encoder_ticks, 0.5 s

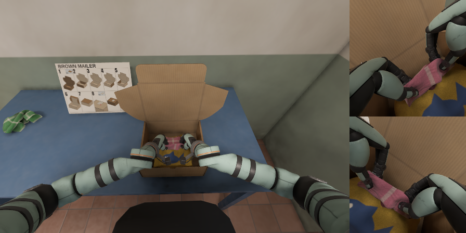R joints 25 35 -60 110 14 -65 97, 410 -48 99, 16 32 -93, 98 9 20, 0, tips 14 35 103, 17 47 104, 4 48 104. L joints 25 31 -60 109 14 -68 98, 409 26 100, 17 -32 -93, -98 8 -20, 0, tips 12 -30 105, 17 -42 105, 2 -41 106. Torso joints 374. Base. Head -2 49. Camera 81 -2 701, 64 -2 -77, -3 -100 0
2334,2444,1369,3302,2211,1314,3148,0,14,35,103,17,47,104,4,48,104,2338,2397,1365,3285,2202,1276,3160,0,12,-30,105,17,-42,105,2,-41,106,374,0,0,2048,2028,2603

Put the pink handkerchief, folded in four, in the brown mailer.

2317,2453,1353,3328,2240,1287,3165,0,15,43,99,17,41,102,4,46,103,2311,2399,1362,3311,2239,1242,3161,0,15,-50,98,16,-29,99,3,-36,103,373,0,0,2048,2029,2603
